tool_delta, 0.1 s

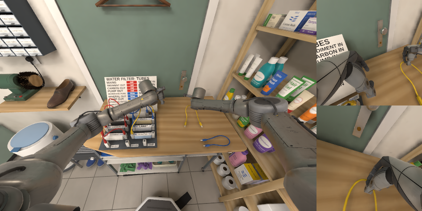R 289 629 658, -4 100 0, 43 2 90, 0, tips 19 45 124, 19 59 125, 7 48 68, -11 46 61. L 43 518 601, 43 90 -4, -5 -2 -100, 20, tips 16 -26 122, 17 -76 124, 6 -47 80, -11 -44 72. Base. Head 3 43. Camera 1535, 0 69 72, 100 0 0

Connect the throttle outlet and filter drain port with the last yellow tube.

R512486438507511486501t504530482i506473480m500500500r500500500 L500500500500500500501t500500500i500500500m500500500r500500501 B500500500
